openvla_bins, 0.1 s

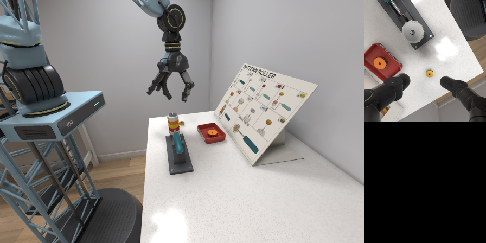R -25 -111 697, 6 88 47, -86 -19 47, 52, tips 0 -39 175, 30 123 158, 0 36 178, -30 122 160. Base. Camera 404, -6 -88 -47

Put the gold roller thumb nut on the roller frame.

131 133 144 128 120 125 87 128 128 128 128 128 128 128 128 128 128 128 128 128 128 128
